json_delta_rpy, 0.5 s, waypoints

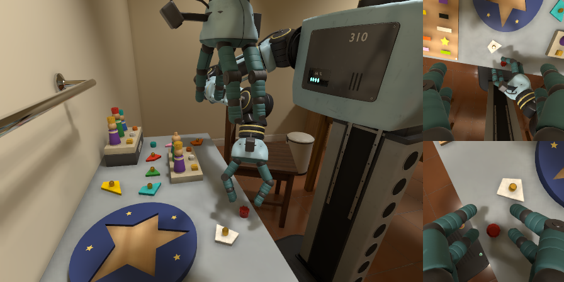R 353 25 65, 28 41 -87, 82 -57 0, 40, tips 19 -28 131, 19 28 131, -19 28 131, -19 -28 131. L 432 59 296, 0 0 -100, 0 -100 0, 112, tips 19 66 131, 19 -66 131, -19 -66 131, -19 66 131. Base. Camera 580 350 368, -37 -84 -39, -92 39 2

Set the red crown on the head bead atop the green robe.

{"right": {"position": {"x": -0.9, "y": -0.4, "z": -36.9}, "thumb": {"thumb_x": 0.0, "thumb_y": 0.2, "thumb_z": 0.0}, "index": {"index_x": 0.0, "index_y": -0.2, "index_z": 0.0}, "middle": {"middle_x": 0.0, "middle_y": -0.1, "middle_z": 0.0}, "ring": {"ring_x": 0.0, "ring_y": 0.3, "ring_z": 0.0}}, "left": {"position": {"x": 0.0, "y": -0.1, "z": 0.0}}, "base": {"forward": -0.1, "left": 0.2, "turn_left": 0.0}}
